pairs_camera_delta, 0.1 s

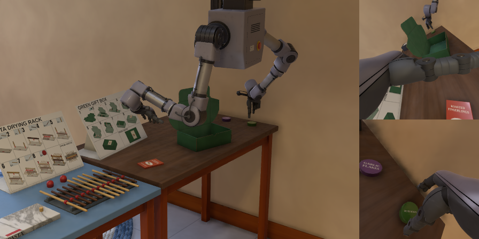R 440 -35 3074, 0 96 28, 28 -27 92, 92, tips 15 -8 124, 25 97 127, 5 101 126, -11 40 66, -27 37 60. L -145 35 2451, 15 89 43, -40 45 -80, 93, tips 115 2 63, 26 -106 124, 5 -106 126, -16 -107 122, -39 -101 104. Base. Camera 1707, 0 -96 -28

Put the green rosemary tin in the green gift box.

R: position x=+23 y=+1 z=-6 rotation rx=-0.1 ry=+1.4 rz=+0.3 grip=+1 thumb thumb_x=+0 thumb_y=+0 thumb_z=+0 index index_x=+1 index_y=+4 index_z=-2 middle middle_x=+0 middle_y=+0 middle_z=+0 ring ring_x=+0 ring_y=+0 ring_z=+0 little little_x=+0 little_y=+0 little_z=+1 | L: position x=+0 y=+0 z=+0 rotation rx=-0.1 ry=+0.0 rz=+0.0 grip=-1 thumb thumb_x=+0 thumb_y=-1 thumb_z=+0 index index_x=+0 index_y=+0 index_z=+0 middle middle_x=+0 middle_y=+0 middle_z=+0 ring ring_x=+0 ring_y=+1 ring_z=+0 little little_x=+0 little_y=+0 little_z=+0 | base forward=+5 left=+2 turn_left=+1.4
